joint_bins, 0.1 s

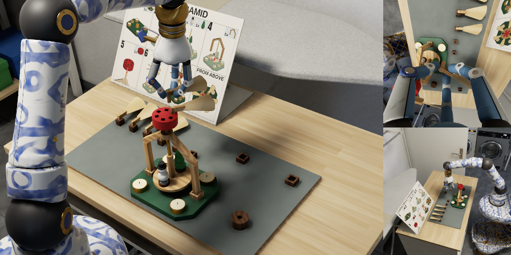R joints -17 27 -26 85 14 76 27, 534 2 228, -7 5 -100, 78 -62 -9, 16, tips 0 -25 147, 11 5 145, -9 4 145. Torso joints 502. Base. Camera -375 -594 959, 67 41 -61, 47 -88 -8

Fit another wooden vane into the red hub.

120 123 116 129 130 133 149 1 128 128 128 128 128 128 128 128 128 128 128 128 128
